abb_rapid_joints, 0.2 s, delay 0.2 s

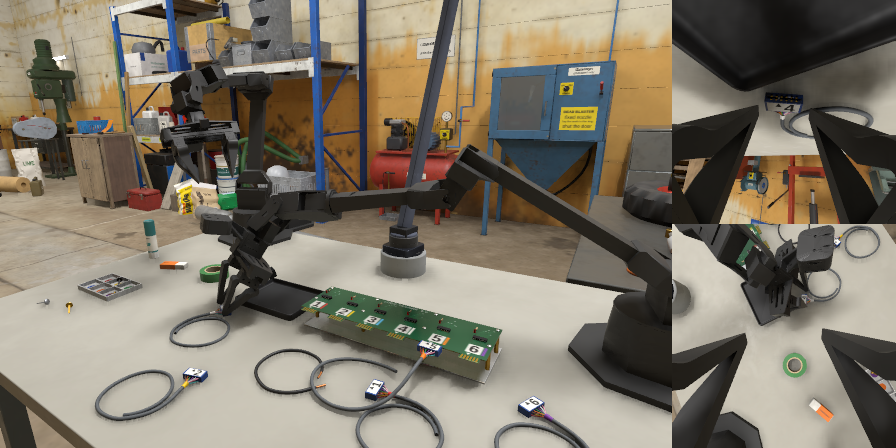R joints 29 -17 112 26 69 127, 306 -238 233, 6 50 -86, 97 -22 -5, 66. L joints 69 60 39 -31 58 60, 380 -124 20, 55 -23 -80, 35 93 -2, 44. Camera 727 508 357, -69 -67 -27, -70 72 -3
T_ROB_R: MoveAbsJ [29.1,-17.2,111.7,25.8,68.6,126.6], vmax, fine, tool0;
T_ROB_R: g_MoveTo 66.0;
T_ROB_L: MoveAbsJ [69.3,59.6,39.1,-30.9,58.3,60.1], vmax, fine, tool0;
T_ROB_L: g_MoveTo 44.4;

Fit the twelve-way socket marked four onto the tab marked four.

T_ROB_L: MoveAbsJ [69.3,59.7,39.3,-30.5,58.2,59.6], vmax, fine, tool0;
T_ROB_L: g_MoveTo 44.0;
